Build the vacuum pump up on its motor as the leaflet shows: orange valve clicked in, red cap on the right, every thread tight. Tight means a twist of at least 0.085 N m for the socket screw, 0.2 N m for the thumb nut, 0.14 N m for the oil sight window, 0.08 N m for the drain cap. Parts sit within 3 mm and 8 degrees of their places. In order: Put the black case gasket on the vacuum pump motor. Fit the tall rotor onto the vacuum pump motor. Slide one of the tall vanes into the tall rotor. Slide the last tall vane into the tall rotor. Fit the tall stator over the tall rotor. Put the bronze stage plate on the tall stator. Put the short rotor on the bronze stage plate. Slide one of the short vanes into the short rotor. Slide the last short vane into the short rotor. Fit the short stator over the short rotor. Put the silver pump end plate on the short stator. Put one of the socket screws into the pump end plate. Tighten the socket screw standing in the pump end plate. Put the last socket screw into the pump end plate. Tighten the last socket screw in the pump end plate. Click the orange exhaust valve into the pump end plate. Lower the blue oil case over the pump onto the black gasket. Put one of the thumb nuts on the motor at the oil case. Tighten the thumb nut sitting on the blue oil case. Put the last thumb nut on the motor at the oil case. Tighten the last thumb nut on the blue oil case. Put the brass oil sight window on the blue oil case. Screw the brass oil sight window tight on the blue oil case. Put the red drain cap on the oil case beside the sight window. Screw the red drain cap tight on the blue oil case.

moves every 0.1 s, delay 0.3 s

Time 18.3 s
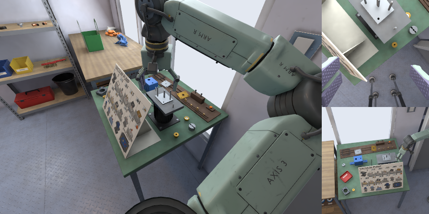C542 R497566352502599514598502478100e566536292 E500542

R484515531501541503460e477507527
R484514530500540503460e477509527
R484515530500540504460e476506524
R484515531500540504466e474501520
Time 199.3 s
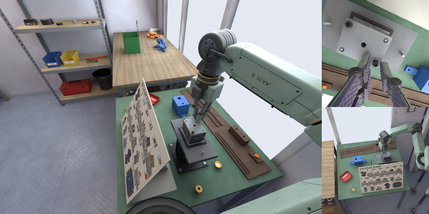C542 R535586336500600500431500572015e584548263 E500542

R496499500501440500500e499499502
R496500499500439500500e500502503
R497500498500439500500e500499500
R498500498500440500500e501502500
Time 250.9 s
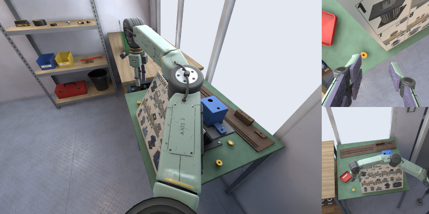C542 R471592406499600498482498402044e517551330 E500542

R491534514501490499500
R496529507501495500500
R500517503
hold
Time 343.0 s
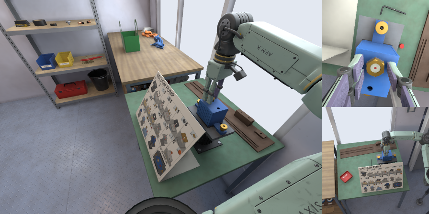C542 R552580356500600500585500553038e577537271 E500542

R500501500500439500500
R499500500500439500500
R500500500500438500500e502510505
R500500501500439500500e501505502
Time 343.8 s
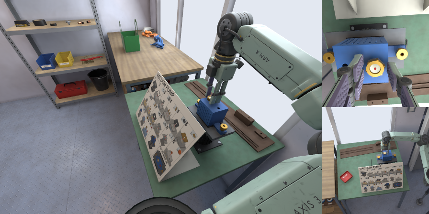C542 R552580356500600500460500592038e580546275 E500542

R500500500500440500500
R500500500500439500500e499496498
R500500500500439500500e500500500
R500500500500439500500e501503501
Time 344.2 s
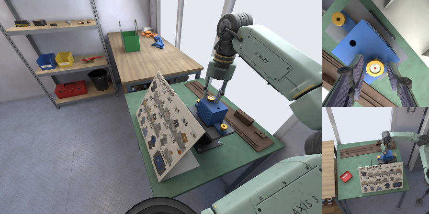C542 R552580357500600500404500529038e580546275 E500542

R500500500500438500500e500500500
R500500500500440500500
R500500500500439500500e499497500
R500500500500438500500
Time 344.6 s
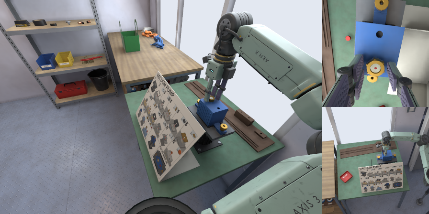C542 R552580357500600500417500445038e580546275 E500542

R500500500500438500500e499497499
R500500500500440500500e500499499
R500500500500439500500e500499500
R500500500500439500500e500499499
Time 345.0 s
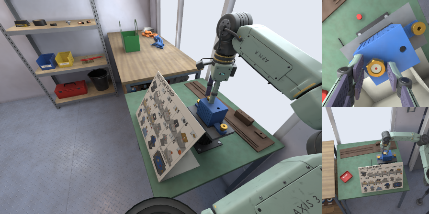C542 R552580357500600500489500401038e580547275 E500542

R500501500500443500462
R500500500500463500500
R500500500500485500500
hold
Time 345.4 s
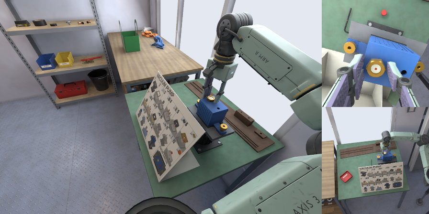C542 R552580357500600500569500427038e580546275 E500542

R500500500500500500500
hold
hold
hold
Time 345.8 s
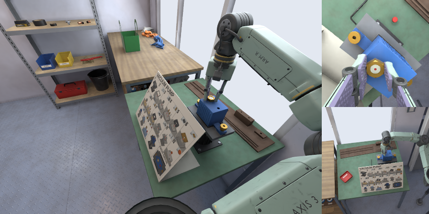C542 R552580357500600500588500453027e580548275 E500542

R500500500500504500500
R500500500500524500500
R500500500500546500500e496484494
R500500500500558500500
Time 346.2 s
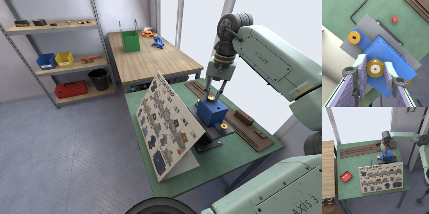C542 R552580357500600500588500453026e580548275 E500542

R500500500500560500500
R499500500500560500500
R499500500500560500500
R499500501500560500500e497493499
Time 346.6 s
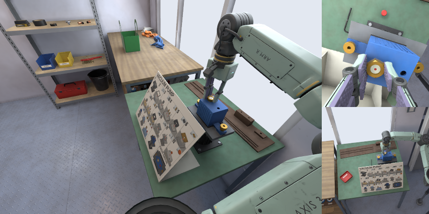C542 R552580357500600500552500415026e579543273 E500542

R499500501500560500500e499498501
R499500501500560500500e500502502
R499500501500560500500e499499501
R500500501500559500500e500501501
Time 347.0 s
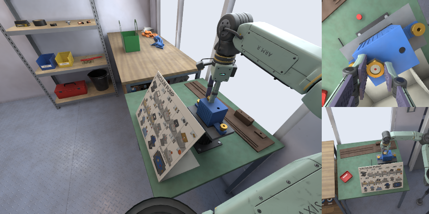C542 R552580356500600500469500405026e577537271 E500542

R500500501500559500500e500499501
R500500501500561500500e501502500
R500500502500559500500e499499501
R500500502500560500500e500501501
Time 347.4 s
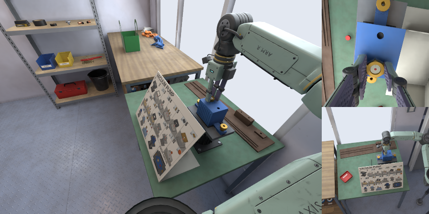C542 R552580356500600500408500461026e577537271 E500542

R500500502500560500500e501504502
R500500502500561500500e501503501
R500500501500560500500e501502501
R501500501500561500500e500499500
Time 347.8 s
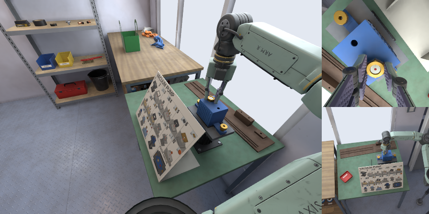C542 R552580356500600500410500544026e577537271 E500542

R501500501500560500500e500501501
R501500501500559500500e499499500
R501500501500560500500e498496499
R501500501500560499500e499498500
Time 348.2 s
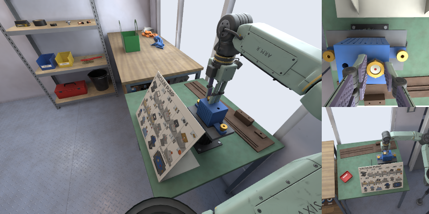C542 R552580356500600500476500597026e577538271 E500542

R501500501500555500500e501502501
R501500500500537500500
R501500500500515500511
hold
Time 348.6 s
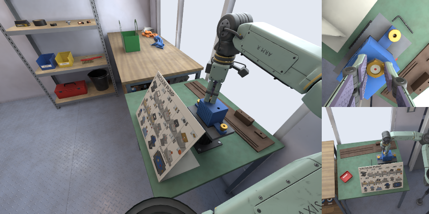C542 R552580357500600500557500582026e577537271 E500542

hold
hold
hold
hold
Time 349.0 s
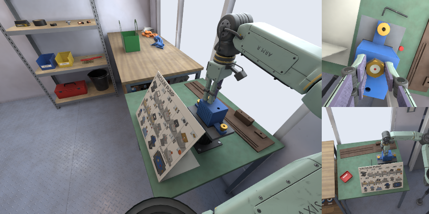C542 R552580357500600500581500559032e577537271 E500542

R500500500500476500500e504511504
R499500500500451500500
R500500501500440500500
R500500500500440499500
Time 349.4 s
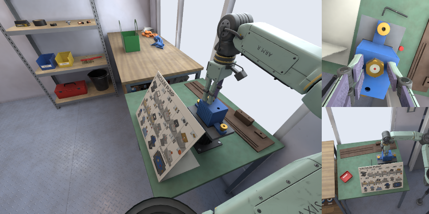C542 R552580356500600500579500561038e577537271 E500542

R500500500500439500500
R500500500500439500500e502507502
R500500500500439500500
R500500499500439500500e501503501
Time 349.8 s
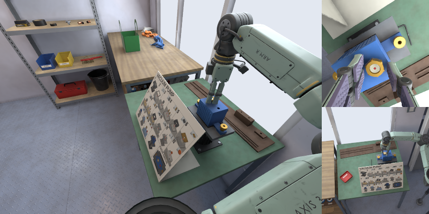C542 R552580356500600500506500600038e579544274 E500542

R499500500500439500500e500499499
R500500500500439500500
R500500500500439500500e500498498
R500500500500439500500
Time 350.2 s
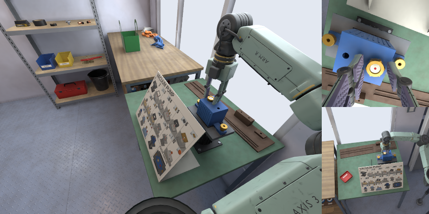C542 R552580356500600500427500569038e580547275 E500542

R500499500500439500500e499496498
R500500500500440501500e500500499
R500500500500440500500e500499499
R500500500500438500500e500500500
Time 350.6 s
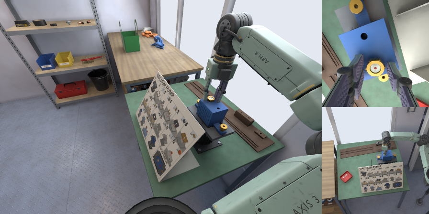C542 R552580356500600500401500488038e580547275 E500542

R500500500500440500500e500501501
R500500500500440500500e499498499
R500500500500438500500
R500499500500439500500e499497499
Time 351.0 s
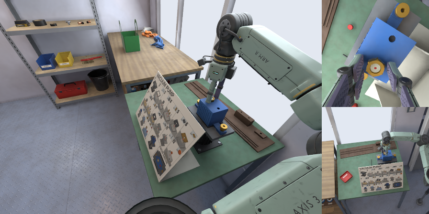C542 R552580356500600500445500417038e580546275 E500542

R500500500500439500500e500499500
R500500500500439500500e499496499
R500500500500438500500e500500500
R501500500500443500462
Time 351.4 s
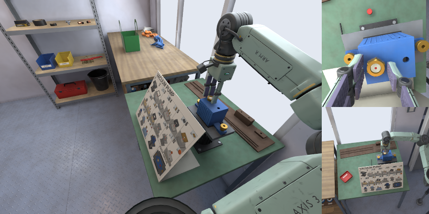C542 R552580356500600500528500404038e580546275 E500542

R500500500500463500500
hold
hold
hold
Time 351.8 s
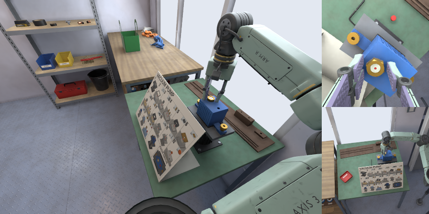C542 R552580356500600500590500456035e580547275 E500542

hold
hold
hold
R500500500500504500500
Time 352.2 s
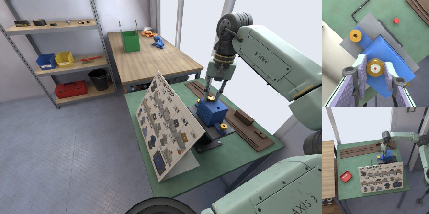C542 R552580356500600500592500460027e580548276 E500542

R500500500500524500500
R500500500500546500500
R500500500500558500500e495481493
R500500500500560500500
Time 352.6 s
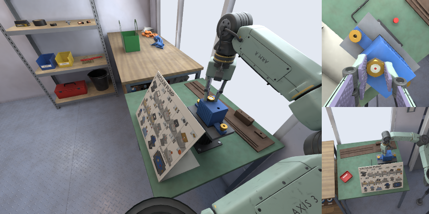C542 R552580356500600500589500455026e580548275 E500542

R499500500500560500500
R499500500500562500500
R499500500500560500500e498494498
R500500500500560500500e499498500
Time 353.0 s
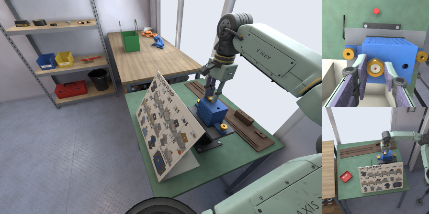C542 R552580356500600500528500404026e578541273 E500542

R500500501500560500500e500501501
R499500501500561500500e500500499
R499500501500561500500e501502500
R499500501500561500500e500499500
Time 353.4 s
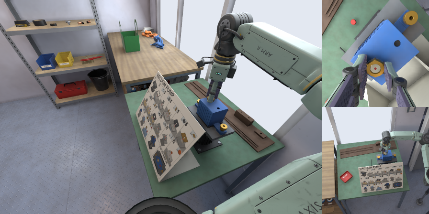C542 R552580356500600500445500417026e577537271 E500542

R500500501500561500500e500500500
R500500501500560500500e499498500
R500500501500561500500e500501501
R500500501500561500500e501503502
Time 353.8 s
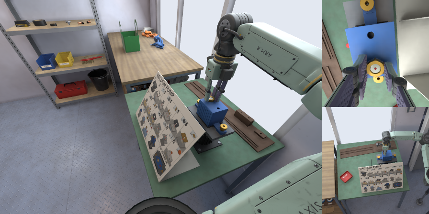C542 R552580356500600500401500489026e577538271 E500542

R500500501500561500500e500502501
R500500501500561500500e500501501
R500500501500561500500e499498500
R500500501500561500500e500500501
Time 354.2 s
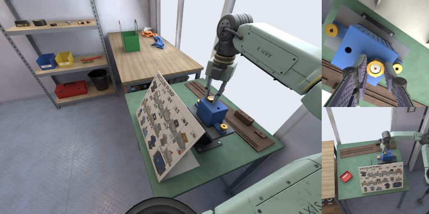C542 R552580356500600500428500569026e577538271 E500542

R500500501500562500500e499499501
R500500501500562500500e500501501
R500500501500561500500e499499501
R500500500500558500500e500499499
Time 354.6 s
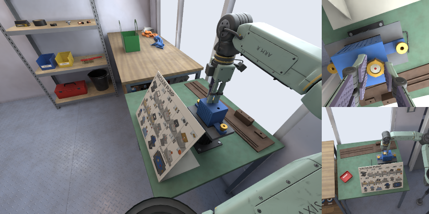C542 R552580356500600500506500600026e577537271 E500542

R500500500500537500500
R500499500500514500511
hold
hold
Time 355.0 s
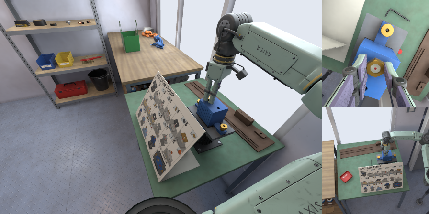C542 R552580356500600500577500563026e577537271 E500542

R500500500
hold
hold
R500500500500476500500e504511504
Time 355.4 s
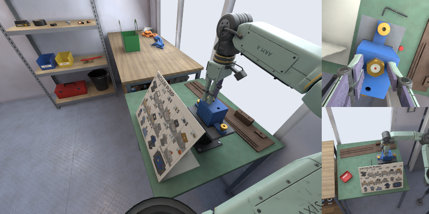C542 R552580356500600500580500559038e577536271 E500542

R500500500500452500500
R501501501500440500500
R500500500500439500500
R500500500500439500500
R500500500500440500500e502508504
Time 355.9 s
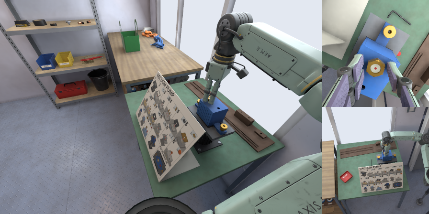C542 R552580356500600500557500582038e578540272 E500542

R500501500500439500500e501503502
R500500500500440499500e500501501
R500500500500438500500e500500500
R500500500500439500500
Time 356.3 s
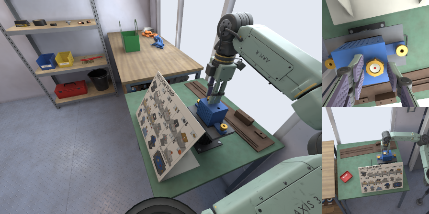C542 R552580357500600500473500596038e580546275 E500542

R500500500500439500500e499496499
R500500500500440500500
R500499500500440500500e499497499
R500500500500440500500e500500500
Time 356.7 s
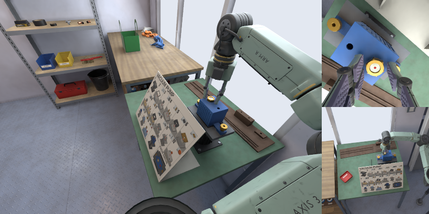C542 R552580357500600500409500542038e580547275 E500542

R500500500500439500500e500499499
R500500500500439500500e500499500
R500500500500440500500
R500500500500439500500e500500500
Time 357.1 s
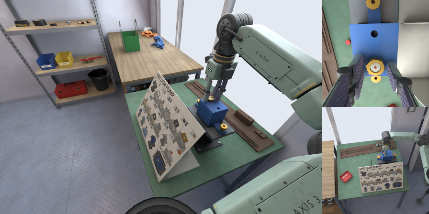C542 R552580357500600500409500458038e580546275 E500542

R500500500500438500500e500501500
R500499500500438500500e499497499
R500500500500438500500e500500500
R500500500500439500500e500500501
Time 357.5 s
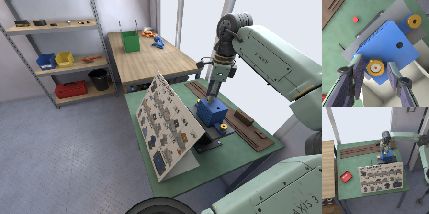C542 R552580357500600500473500404038e580547275 E500542

R500500500500439500500e499498500
R500500500500443500462
R501500500500463500500
R500500500500486500500
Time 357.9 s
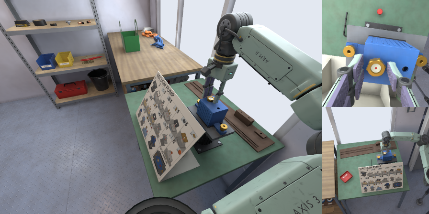C542 R552580357500600500557500418038e580547275 E500542

hold
hold
hold
hold
